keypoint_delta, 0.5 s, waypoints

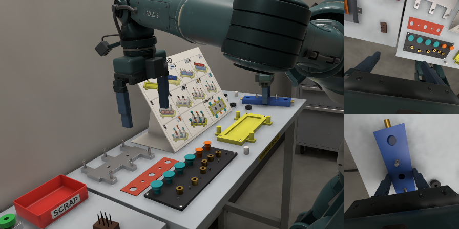R 374 445 1294, 1 100 -1, -43 -1 -90, 56. L -71 220 616, 0 100 0, 58 0 81, 110. Base. Camera 468, -3 35 94, 100 8 0

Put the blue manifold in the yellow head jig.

R476466460507501479490501523 L500500500 B500500500
